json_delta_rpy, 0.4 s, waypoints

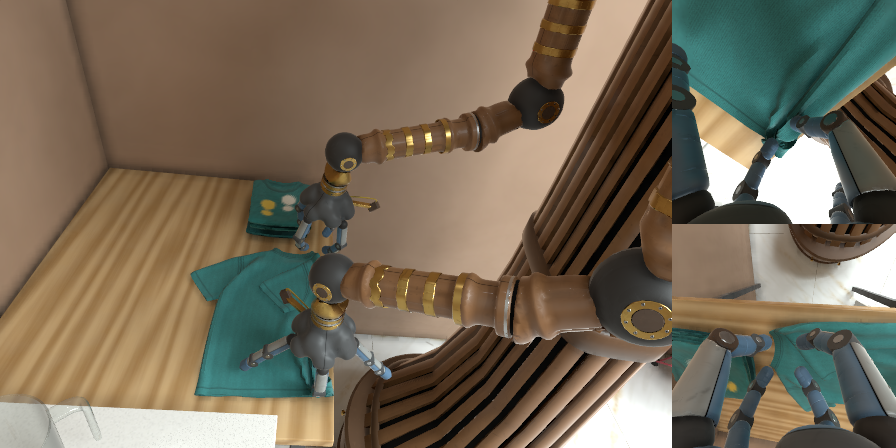R 467 -135 96, 14 -12 -98, 60 80 -1, 55, tips 0 -37 179, 37 0 179, 0 37 179, -37 0 179. L 410 199 28, 0 0 -100, 12 -99 0, 32, tips 0 26 179, 146 0 158, 0 -26 179, -140 0 163. Camera 415 692 827, 1 -77 -63, -99 -10 12

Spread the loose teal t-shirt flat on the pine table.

{"right": {"position": {"x": 0.0, "y": 0.1, "z": 0.0}, "thumb": {"thumb_x": 0.0, "thumb_y": 0.5, "thumb_z": 0.0}, "index": {"index_x": -0.4, "index_y": 0.0, "index_z": 0.0}, "middle": {"middle_x": 0.0, "middle_y": -0.2, "middle_z": 0.0}, "ring": {"ring_x": -0.1, "ring_y": 0.0, "ring_z": 0.0}}, "left": {"position": {"x": -0.3, "y": -0.4, "z": -2.1}, "rotation": {"roll": 0.0, "pitch": -0.1, "yaw": 0.0}, "grip": 0.13, "thumb": {"thumb_x": 0.0, "thumb_y": -3.0, "thumb_z": -1.0}, "index": {"index_x": 0.2, "index_y": 0.3, "index_z": -0.1}, "middle": {"middle_x": 0.0, "middle_y": 3.5, "middle_z": -1.0}, "ring": {"ring_x": -5.9, "ring_y": 0.0, "ring_z": -5.1}}}
